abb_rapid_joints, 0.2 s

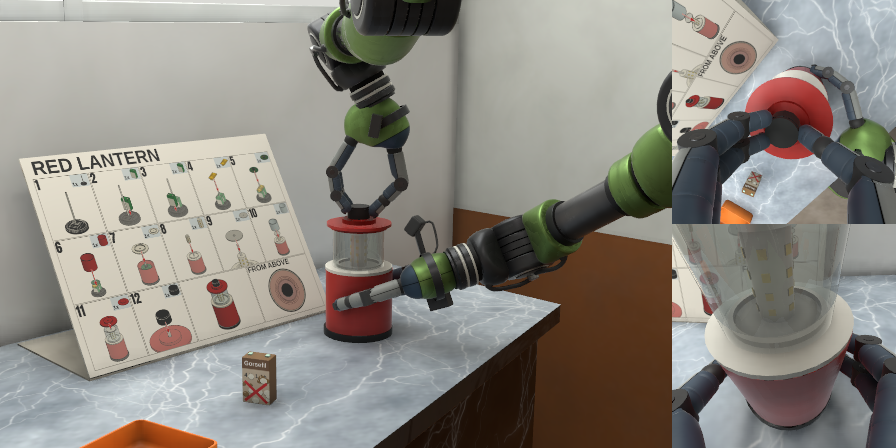R joints 7 -1 60 90 -57 -12, 568 -144 717, 90 19 -38, 21 -98 -1, 88, tips 0 -52 145, 12 53 147, -12 53 147. L joints -34 42 45 28 -95 74, 576 -143 849, 15 12 -98, -76 -62 -19, 22, tips 0 20 144, 12 -19 146, -12 -19 146. Torso joints 647. Base. Camera -336 787 1095, 70 -68 -21, -69 -72 0
T_ROB_R: MoveAbsJ [6.6,-1.2,59.9,89.6,-56.8,-11.7], vmax, fine, tool0;
T_ROB_R: g_MoveTo 87.8;
T_ROB_R: Set_thumb [0.0,-52.3,145.5];
T_ROB_R: Set_index [11.5,52.6,146.6];
T_ROB_R: Set_middle [-11.5,52.5,146.6];
T_ROB_L: MoveAbsJ [-33.8,42.1,45.3,28.0,-95.5,73.7], vmax, fine, tool0;
T_ROB_L: g_MoveTo 22.0;
T_ROB_L: Set_thumb [0.0,20.1,144.3];
T_ROB_L: Set_index [11.5,-19.0,146.0];
T_ROB_L: Set_middle [-11.5,-19.0,145.7];
Set_torso [646.7];
Set_base [0.0,0.0,0.0];

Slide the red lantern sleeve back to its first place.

T_ROB_R: MoveAbsJ [6.8,-1.1,59.6,89.7,-57.0,-11.7], vmax, fine, tool0;
T_ROB_R: g_MoveTo 72.9;
T_ROB_R: Set_thumb [0.0,-18.6,141.5];
T_ROB_R: Set_index [11.5,23.8,145.1];
T_ROB_R: Set_middle [-11.5,25.6,144.6];
T_ROB_L: MoveAbsJ [-34.5,47.9,34.3,17.7,-106.3,37.1], vmax, fine, tool0;
T_ROB_L: g_MoveTo 7.4;
T_ROB_L: Set_thumb [0.0,-0.1,135.8];
T_ROB_L: Set_index [11.5,-3.1,140.0];
T_ROB_L: Set_middle [-11.5,-4.3,140.4];
Set_base [0.1,-0.2,0.0];
